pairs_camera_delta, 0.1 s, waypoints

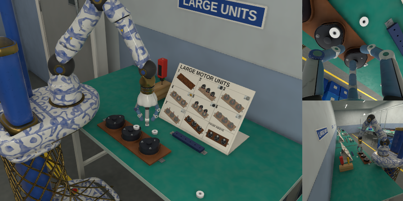R -18 88 1324, -1 85 52, 87 27 -42, 39, tips 0 -28 147, 23 14 147, -24 14 146. Base. Camera 871, 1 -86 -51

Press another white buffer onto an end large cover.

position x=+63 y=+39 z=-24 rotation rx=-0.2 ry=+0.6 rz=+0.1 grip=+2 thumb thumb_x=+0 thumb_y=-1 thumb_z=+0 index index_x=+1 index_y=+1 index_z=+0 middle middle_x=-1 middle_y=+1 middle_z=+0 | base forward=+0 left=+0 turn_left=+0.0
